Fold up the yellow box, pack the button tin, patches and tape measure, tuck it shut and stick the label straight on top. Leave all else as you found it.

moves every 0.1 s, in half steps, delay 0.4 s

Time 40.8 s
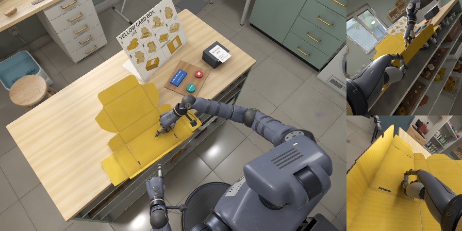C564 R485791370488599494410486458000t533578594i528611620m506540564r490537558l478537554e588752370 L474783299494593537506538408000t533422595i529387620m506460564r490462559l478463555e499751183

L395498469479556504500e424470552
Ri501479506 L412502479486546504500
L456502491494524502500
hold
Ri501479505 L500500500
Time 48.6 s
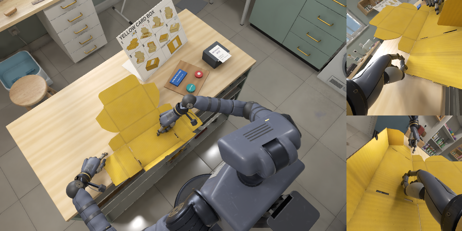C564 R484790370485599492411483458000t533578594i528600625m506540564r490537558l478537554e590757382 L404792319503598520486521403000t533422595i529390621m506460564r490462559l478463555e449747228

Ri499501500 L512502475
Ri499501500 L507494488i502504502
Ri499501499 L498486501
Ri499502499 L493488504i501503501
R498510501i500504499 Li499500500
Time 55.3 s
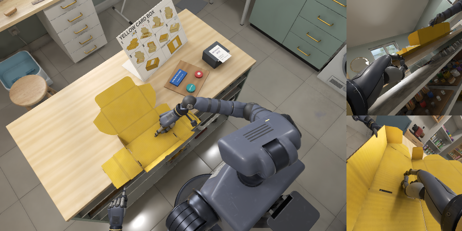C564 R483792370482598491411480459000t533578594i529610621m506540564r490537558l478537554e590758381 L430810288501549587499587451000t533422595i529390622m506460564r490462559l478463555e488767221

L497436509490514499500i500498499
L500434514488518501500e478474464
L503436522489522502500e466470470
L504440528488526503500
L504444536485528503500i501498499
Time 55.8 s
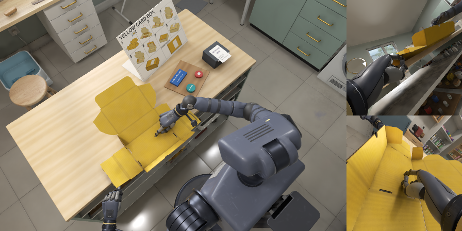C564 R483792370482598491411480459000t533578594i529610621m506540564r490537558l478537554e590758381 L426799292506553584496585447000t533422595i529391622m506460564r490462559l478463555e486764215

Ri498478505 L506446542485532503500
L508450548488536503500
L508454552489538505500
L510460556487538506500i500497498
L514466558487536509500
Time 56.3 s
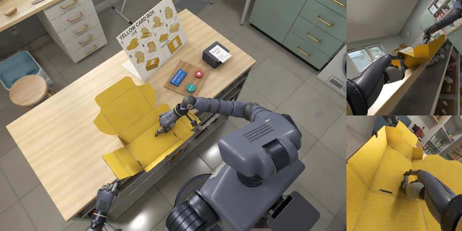C564 R483792370482598491411480458000t533578594i528610621m506540564r490537558l478537554e590758381 L429783298523564573480577439000t533422595i529391622m506460564r490462559l478463555e473757211

L517470558487532509500
L517472558487530509500
L503494519497508502500i499498499e483492514
L485522462510478493500
L476544427517458489500i500498500
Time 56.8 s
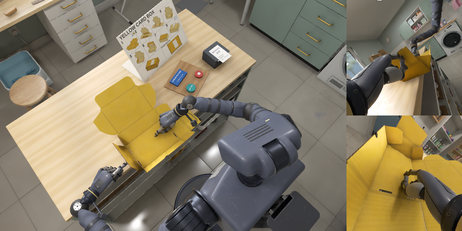C564 R483792370482598491411480458000t533578594i529610621m506540564r490537558l478537554e590758381 L433772312541574553454568442000t533422595i529390621m506460564r490462559l478463555e455751224

L477552422518450488500i500501501
L481558428516450492500i500500501
L486558432511456495500i500502501
L505526435492482503500
L529478438467512512500i500502501
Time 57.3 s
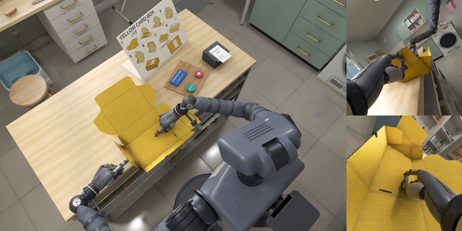C564 R483792370482598491411480458000t533578594i528610621m506540564r490537558l478537554e590758381 L431775307537570561463571440000t533422595i529387620m506460564r490462559l478463555e464753215

L535444462454526518500e463408426
Ri498479505 L533434495452528522500e440400449
L525428524453528524500e419400479
L520424542453528524500e401394506
L512446533468518517500e425420514
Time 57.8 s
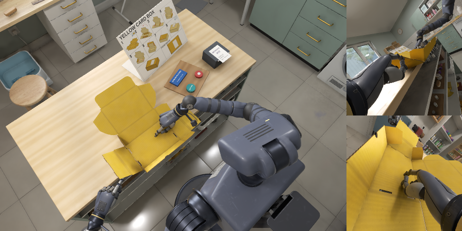C564 R483792370482598491411480458000t533578594i529610621m506540564r490537558l478537554e590758381 L433779288524577560471564429000t533422595i528390621m506460564r490462559l478463555e472745198

L503478515487506506500
hold
hold
R513506506 L500500529498504504500
R517482508505502489500 L503496555493508507500
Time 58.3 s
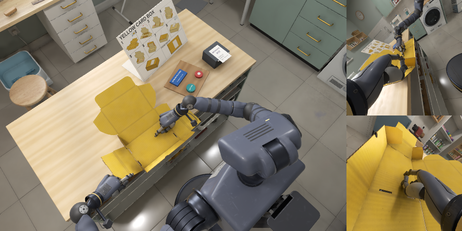C564 R483792370482598491411480459000t533578594i529610621m506540564r490537558l478537554e590758381 L439763293516596522445527421000t533422595i528390622m506460564r490462559l478463555e454723197

R515466512 L503494565491508508500e455502551
R519454514502502496500i499488501 L505494566491506508500e470550568
R539452527499506503500i501508499 L507492577489508509500e477586596
R562462543498512508500i501515497 L509492590486510512500e478590627
R575472559497514509500i501514497 L512496605484512513500e475564644
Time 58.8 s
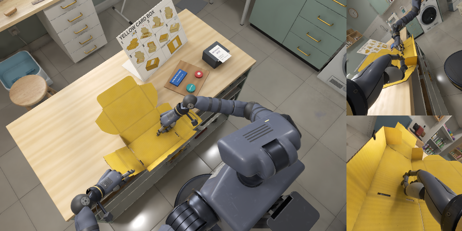C564 R485789371485599492410483459000t533578594i527593626m506540564r490537558l478537554e591756383 L439762300513597518441522422000t533422595i528390622m506460564r490462559l478463555e446721204

R581476571495514511500i501510497 L516506614484514515500e476536645
R571490585494514513500i501508498 L520534599486512514500
R551510598494512516500 L528572568491508511500
R525528603495508518500i500502499 L528596539496506508500
R501540603495504518500 L523596523498504504500
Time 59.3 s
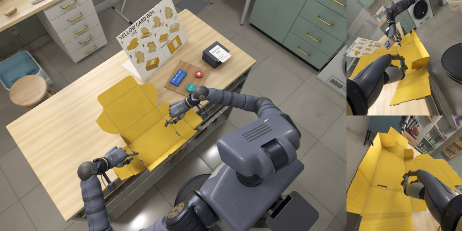C564 R500778382479597493408477468000t533578594i528603623m506540564r490537558l478537554e611750386 L441761324505600504432506427000t533422595i528390622m506460564r490462559l478463555e440740239

R470550589495498518500 L514578514499502503500
R438558565495488518500 L507554507
R424556531497482514500 L501536502
R432546499500484507500 L499530498
R463522481503490501500 L499524496
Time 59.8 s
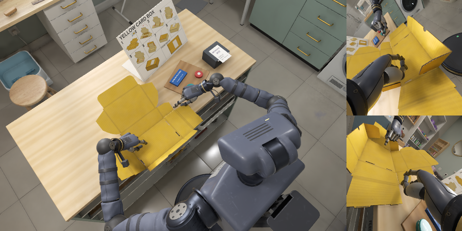C564 R507784409463592489411461476000t533578594i529609622m506540564r490537558l478537554e612751385 L447782338497600496427495431000t533422595i528390622m506460564r490462559l478463555e444747251

R499486469502496496500 L502522496i500501500
R521460467503502493500
R525454462503504493500 Li500504501
R518456455503506493500
R508462447502508492500
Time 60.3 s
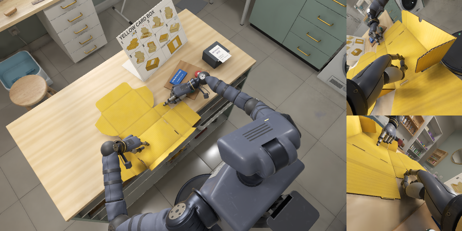C564 R492793412457588482418453467000t533578594i529610621m506540564r490537558l478537554e595755385 L447788339498600499427498431000t533422595i528387620m506460564r490462559l478463555e446749250

R495472441502510489500 Li501503502
R480480441504514488500 L503518498
R470488443502520489500 Li501504502
R462498446502528492500 Li500505502
R455510450500532493500
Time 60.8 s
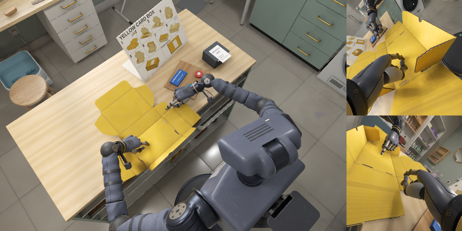C564 R497782399463592487413460470000t533578594i529610621m506540564r490537558l478537554e608752385 L447788339499600499427499431000t533422595i529388620m506460564r490462559l478463555e446749250

R452520457500536493500
R451530465500538493500
R452538474500538493500 Li500505502
R464534485500530493500
R484520494
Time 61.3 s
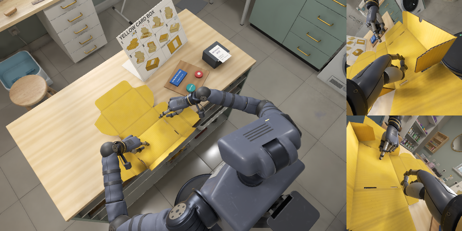C564 R488781384469595497405469491000t533578594i529610621m506540564r490537558l478537554e601758379 L447788339499600499428499431000t533422595i529389621m506460564r490462559l478463555e446749250

R512494511501492502500 Li500506502
R543466529500466507500
R563456547499452510500e575432585
R570466562498450511500e573428574 Li500507502
R564478563495464522500
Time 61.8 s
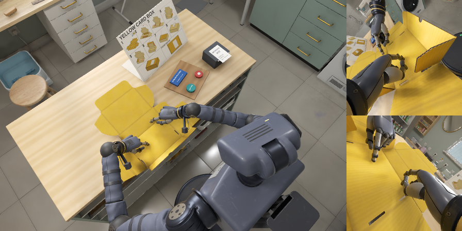C564 R480788379474597503404474513000t533578594i529610621m506540564r490537558l478537554e594765371 L447788339499600500428499431000t533422595i529389621m506460564r490462559l478463555e446749250

R552486561492488539500
R538496547491502537500
R518500527496504519500
R502502511499502506500
hold
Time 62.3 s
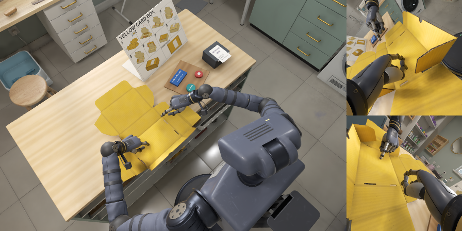C564 R495779392460591491411459480000t533578594i529610621m506540564r490537558l478537554e614751384 L448788339499600500427499431000t533422595i529390621m506460564r490462559l478463555e446750250

hold
Li500507503
hold
hold
R498502504
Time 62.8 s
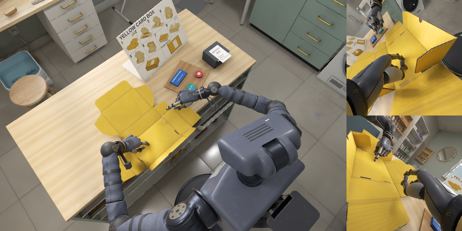C564 R499778396448585490417447484000t533578594i529610621m506540564r490537558l478537554e617752381 L448788339499600500428499431000t533422595i529390621m506460564r490462559l478463555e446750250

hold
hold
hold
R505514554501490494500
R510526606502478489500
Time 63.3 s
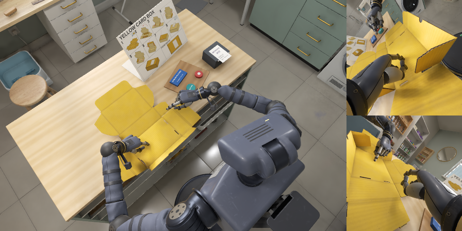C564 R499778397448585490417447484000t533578594i529610621m506540564r490537558l478537554e617752381 L448788339499600500428499431000t533422595i529390621m506460564r490462559l478463555e446750250

R506534614502478489500
R499542592503482491500
R488550554
R480552520501496497500
R479548502
R481536496
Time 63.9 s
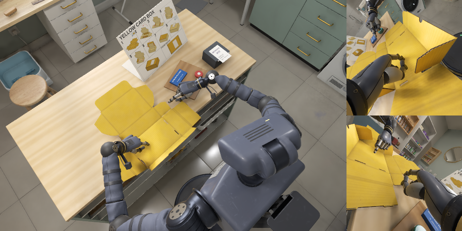C564 R500784416456588484416453472000t533578594i529610621m506540564r490537558l478537554e602750388 L448788339499600500428499431000t533422595i529390622m506460564r490462559l478463555e446749250

R486518493
R489502491
R495490489
R497480488
R497474485500496500500 Li500507502
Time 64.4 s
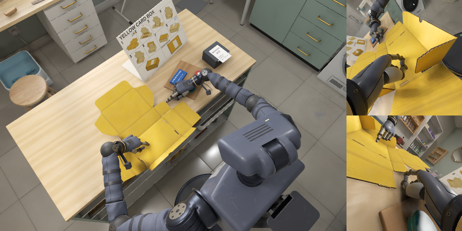C564 R496795419458589483417454468000t533578594i529610621m506540564r490537558l478537554e593752387 L448788339499600500428499431000t533422595i529390621m506460564r490462559l478463555e446750250

R496474483500494500500i501502499
R496484491500496500500i501503499
hold
Ri501503499 Li500506502
hold
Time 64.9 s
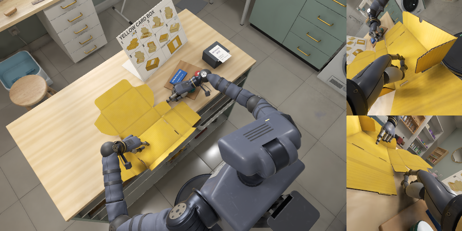C564 R495791416458589483417455467000t533578594i528608622m506540564r490537558l478537554e596752388 L448788339499600500428499431000t533422595i529390621m506460564r490462559l478463555e446750250

R496500498i501503499
R497486485502496496500 L501518494491500508500
R497470471503494493500i502503499 L501516494488498510500
R495464456503498491500e527484511 L503516493488498510500
R494466447505506489500 L504516495489498512500
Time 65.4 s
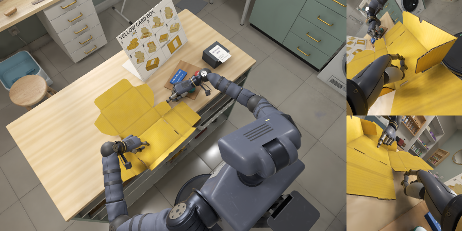C564 R495789415458589482418454466000t533578594i528609622m506540564r490537558l478537554e596752388 L448788339499600500428499431000t533422595i529390621m506460564r490462559l478463555e446750250

R485470445504514488500i501500499 L502516496489498512500
R476480442504518488500i500500499 L504518495488498510500
R467494443503524491500 L501518494488498510500
R461508444500532493500i500501500 L501518494489498512500
R459520448500534493500i500500501 L503518493487496513500
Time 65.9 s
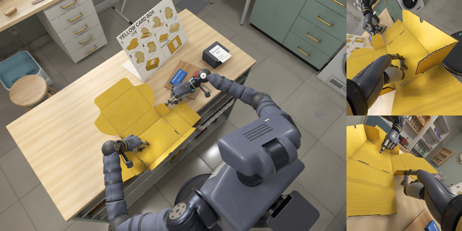C564 R494781404465592486414462466000t533578594i530612621m506540564r490537558l478537554e602748390 L448787339496600496429494430000t533422595i529390621m506460564r490462559l478463555e445749251

R459528453500534493500 L503518493486496512500
R460540462500536493500
R466546470500536493500i500500499
R480530484501522494500i500501499
R496508501501504497500i500500499
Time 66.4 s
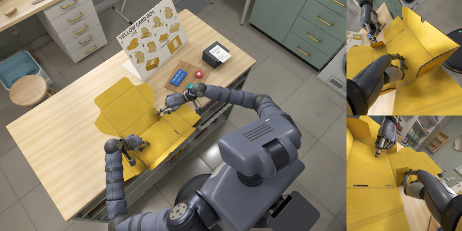C564 R485782389470595496405470489000t533578594i529611621m506540564r490537558l478537554e599754386 L448786339491599492432488428000t533422595i529390621m506460564r490462559l478463555e445748252

R519480526501480504500i500499500 Li500506503
R541456547501460509500i500499501e546440563
R553456566498452508500i500499501e544444552
R556468573496454512500e535462532
R550484568493472529500 Li500506502
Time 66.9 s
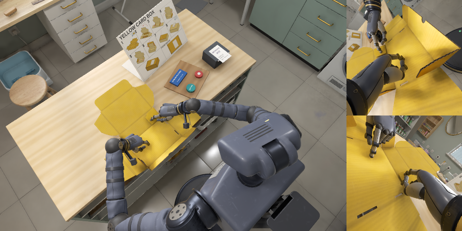C564 R480788384473596501404473506000t533578594i529611620m506540564r490537558l478537554e596758381 L448786339491599491432487427000t533422595i529390621m506460564r490462559l478463555e445748252

R540500557489494541500
R526506536489504531500 Li499506502
R508504516
R499504506499502503500 Li500506501
hold
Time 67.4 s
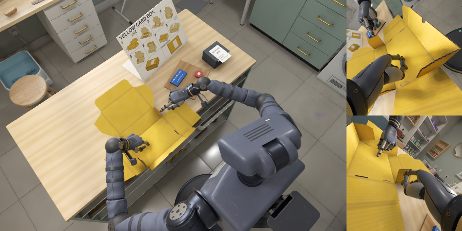C564 R493779400458590488414456475000t533578594i529610621m506540564r490537558l478537554e608751386 L448786339491599491432488427000t533422595i529391622m506460564r490462559l478463555e445748252

R498502501 Li500504501
R493500504
R464502519498502511500 Li500505502
R432504535494504521500
R427512531494506521500
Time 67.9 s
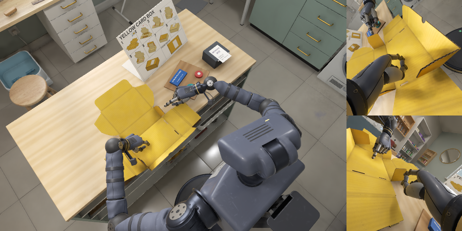C564 R495779403449585486418447479000t533578594i529610621m506540564r490537558l478537554e610753383 L449786339491599491432487428000t533422595i529390621m506460564r490462559l478463555e445748252

R439520516497504514500
R453530502
R462532494
R474530486 Li500505502
R487524480
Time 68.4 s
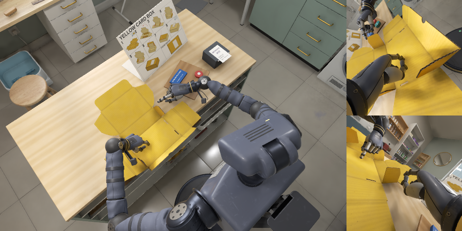C564 R482781408438577485425436483000t533578594i529610621m506540564r490537558l478537554e594759380 L448786339491599491432487428000t533422595i529390621m506460564r490462559l478463555e445748252

R505510471499500506500
R517492465498500508500
R522490461497502507500
R521496460498502504500
R516504456499502503500e537508480
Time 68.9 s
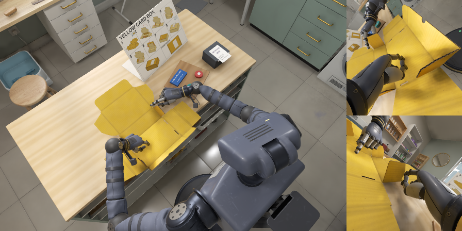C564 R475787404436576485426435483000t533578594i529610621m506540564r490537558l478537554e590762376 L448786339491599491432487428000t533422595i529390621m506460564r490462559l478463555e445748252

R511510455501504502500
R507514457500508500500i501496502
R506518462499508498500
R506520465501508497500i501493503
R506520470501508497500
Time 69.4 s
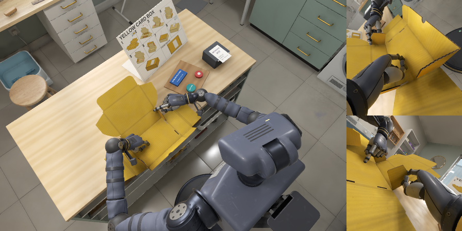C564 R480785393432572486430430486000t533578594i528614620m506540564r490537558l478537554e600765370 L448786339491599491432487427000t533422595i529390621m506460564r490462559l478463555e445748252

R502516482i501492503 Li500505501
Ri500491503
R497508499i499492503
Li500506502
hold
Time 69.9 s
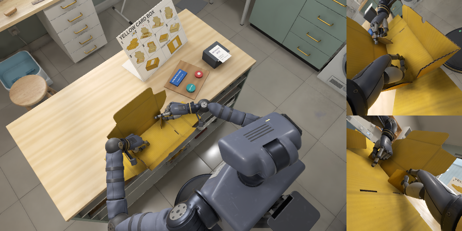C564 R482787383431572491429430492000t533578594i529613620m506540564r490537558l478537554e606767365 L449786339491599491432487427000t533422595i529390621m506460564r490462559l478463555e445748252

R498510501502500499500 L499516496i500507503
L499508496
L499492496i500506503
L497470495i501505502
L495438489500498500500i500501500
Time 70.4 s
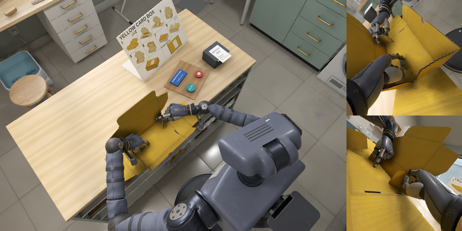C564 R482787383431571491429430492000t533578594i529609621m506540564r490537558l478537554e606767364 L449786339491599491432487427000t533422595i528390621m506460564r490462559l478463555e445748252

R501508502i499495502 L496410472510494493500i500496498
L492404448519490485500i500495498
Rt499500501 L485412423525488476500
Ri499495502 L473438405528490474500
L460474392528496474500e533470361
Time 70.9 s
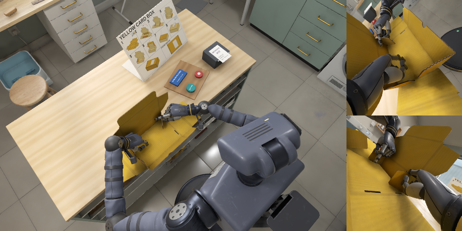C564 R482787383430571492429430492000t533578594i529609621m506540564r490537558l478537554e606767364 L448776337491599490433486427000t533422595i529395623m506460564r490462559l478463555e441744249

L451500386528502474500e547476375
L448510386527504475500e552486401
L447512387528504477500e554500429
L445514385528504477500
L458512411519504482500
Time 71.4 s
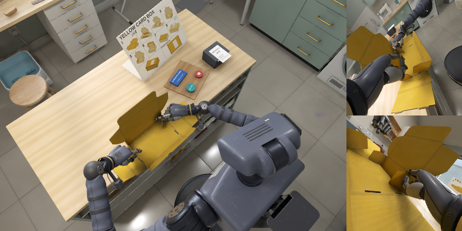C564 R482787383430571492429430491000t532578595i529610621m506540564r490537558l478537554e606767364 L442760313511598515439519423000t533422595i529391621m506460564r490462559l478463555e447737216

Rt501500500 L480508458509502492500
hold
hold
Ri499495502
hold
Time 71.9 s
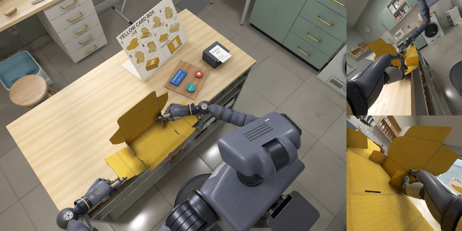C564 R482787383430571492429430491000t532578595i529610621m506540564r490537558l478537554e606767364 L431762287530588536443547432000t533422595i529391621m506460564r490462559l478463555e458738204

hold
L499500498
hold
hold
hold
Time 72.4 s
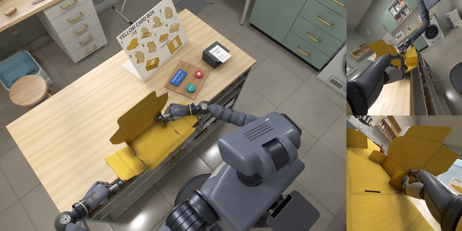C564 R482787383430571492429430491000t533578594i529610621m506540564r490537558l478537554e606767364 L431762286530588536443547433000t533422595i529391621m506460564r490462559l478463555e457738204

Lt500502502m500500501
Lt499516516i498501501m500501512r500502504l501500501
Lt494542529i495503502m499490541r500501528l502504513
Rt500500501 Lt487567527i493504503m499459556r498479555l500493541
Lt487565514m498436544r497443555l495458551
Lt488549500m499447518r498432530l493434531
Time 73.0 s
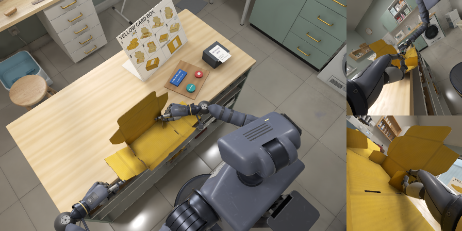C564 R482787383430571492429430491000t533578594i529610621m506540564r490537558l478537554e606767364 L431762286530588536443547433000t533423596i529391621m506460565r490463559l478463555e457738204

Rt499500500 Lt493526495i499501500r500455506l495447505
Lm500490499r500481498l498476495
Ri499494502 Lt499504499r500494498l500489495
Lr500497499
hold
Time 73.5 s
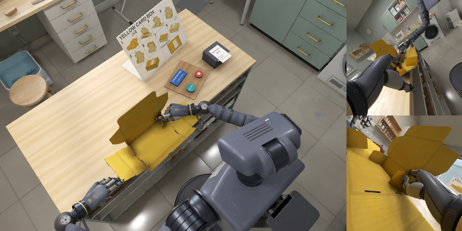C564 R482787383430571492429430491000t533578595i529610621m506540564r490537558l478537554e606767364 L431762286530588536443547433093t517505625i521394624m504400626r487404624l473413609e457738204

hold
L503514498508486483500t500498501i500498500m500501500r500501500l500501500
Ri500495502 L507528493517470465500t500492502i500501500m500502500r500503500l500502501
Rt500500501 L507536488521464460500t500496501i500501500
L507534488521464460500t500487503i500507502m500506501r500503500l499499500
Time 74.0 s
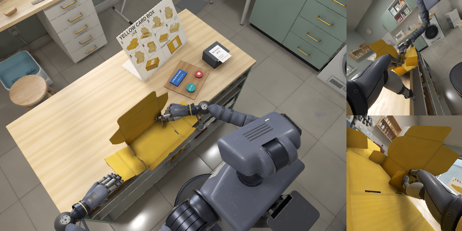C564 R482787383430571492429430491000t532578594i528609621m506540564r490537558l478537554e606767364 L431762286530588536443547433096t515512623i521399626m504394625r488393622l472396602e457738204

Rt501500500 L509534492521464460500t500500501i501500500m501500500e570544497
L509534492520464461500i500499499m500503499r500502500l499500500
L511534491520464461500t500502499i500498499m500499499
L512534492521464460500t500490502i500505501m500503500r500503500l500502501
L512536492521464460500t500499500i500502500
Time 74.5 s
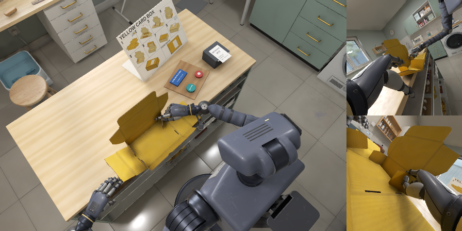C564 R482787383430571492429430491000t532578594i529610621m506540564r490537558l478537554e606767364 L433769285542568560482571432088t515502626i521402627m504398626r488397622l472399604e475751203

Rt500499501 L513536494520464461500t500491501i500506501m500505500r500504500l501503501
L517534508514464460500t500505498i500499499m500503500l500499500
Ri499495502 L521532524510466460500t500501500i500501500r500504500l500503501e581518518
L528528549500474467500t500486500i500508500m500505500e567510514
L531518568492484477500t500507499i500494500m500496500r500494500l500497499e550506515
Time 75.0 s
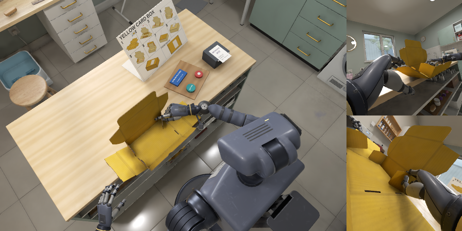C564 R482787383430571492429430492000t533578594i529610621m506540564r490537558l478537554e606767364 L436777283537537585533580450084t515500626i521404626m504400625r488401622l472401605e497761207

Ri499495502 L534494562503494498500l500497499e534512523
L537472545515502516500t500513498r500495500l501498499
L540464538517504518500t500507498i500495499m500495500r500496500l500496498
L543462539512502511500t500505499i500496499m500495500r500496500
L546466541509498506500i500497499
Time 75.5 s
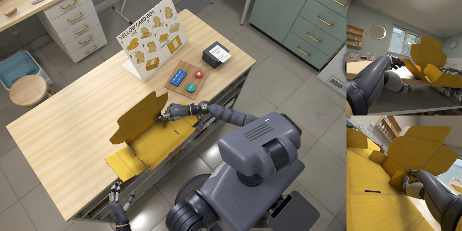C564 R482787383430571492429430491000t533578594i529610621m506540564r490537558l478537554e606767364 L442783295524526594565567465083t515500626i521403626m504402625r488401622l472401605e513765212

L549470542506498501500i500497499m500499500
L545476540503496498500e541496511
L541484537502496496500i501500500m500501500e538494511
Rt500500501 L538490535502496496500e536496515
Ri499494503 L533494531502496496500t500499500e533496514
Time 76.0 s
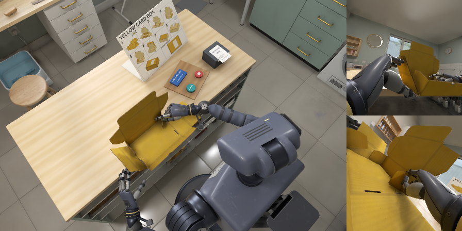C564 R482787383430571492429430491000t533578594i529610621m506540564r490537558l478537554e606767364 L454773306522517596557578473096t515511623i521395624m504394625r488394622l472397603e523767219

L519496518
hold
L499500503500500500500
Rt500501499i498493502 L498502501
hold
